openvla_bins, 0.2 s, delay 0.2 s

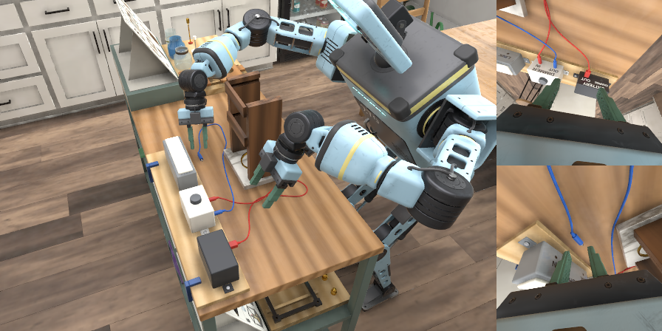R -162 -68 1352, 6 96 28, 100 -7 4, 32. L 32 65 1019, -44 73 52, 38 67 -63, 70. Base. Camera 906, -2 -74 -67

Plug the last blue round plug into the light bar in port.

128 130 131 128 128 128 74 128 128 128 128 128 128 162 128 128 128
